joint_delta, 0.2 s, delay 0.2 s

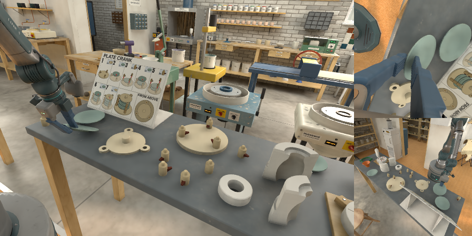R joints -24 8 137 -19 17 125, 419 145 922, 32 4 -95, 94 11 32, 15. Torso joints 118. Base. Camera -14 -467 1316, 82 34 -46, 41 -91 6

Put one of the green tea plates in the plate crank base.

R507474468454502532485 B500500500
